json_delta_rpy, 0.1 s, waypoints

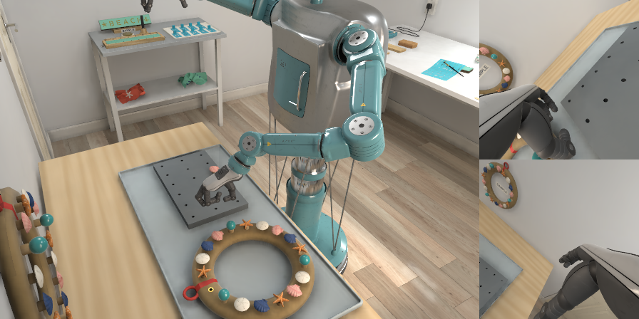R 489 -170 535, 0 -1 -100, 100 0 0, 96, tips 15 -12 123, 21 106 124, 4 106 125. L 522 250 73, 2 0 -100, -100 10 -2, 24, tips 16 -20 107, 16 -74 107, 6 -44 74. Base. Camera 838 1033 820, -37 -73 -57, -89 45 0

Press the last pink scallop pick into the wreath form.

{"right": {"position": {"x": -0.1, "y": 0.0, "z": -0.4}, "rotation": {"roll": 0.3, "pitch": 0.1, "yaw": 0.1}}, "left": {"position": {"x": -35.7, "y": -93.9, "z": 0.0}, "rotation": {"roll": -0.2, "pitch": 0.0, "yaw": -15.5}, "thumb": {"thumb_x": 0.0, "thumb_y": -0.1, "thumb_z": 0.0}, "index": {"index_x": 0.0, "index_y": -0.1, "index_z": 0.9}, "middle": {"middle_x": 0.0, "middle_y": -0.2, "middle_z": -1.4}}, "base": {"forward": 0.8, "left": 0.7, "turn_left": 0.0}}
